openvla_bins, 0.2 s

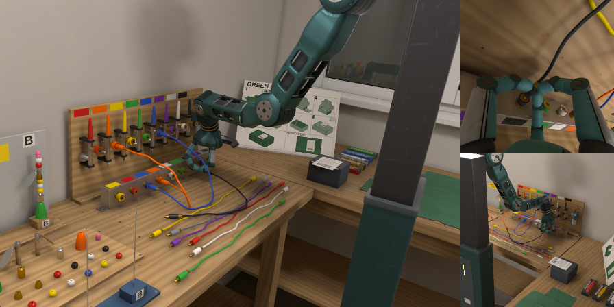R -101 62 1404, -25 96 16, -42 5 -91, 8, tips 0 -17 136, 8 5 135, -9 5 136. Base. Camera 1403, 10 -94 -32

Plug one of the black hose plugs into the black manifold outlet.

128 128 128 128 128 128 0 128 128 128 128 128 128 128 128 128 128 128 128
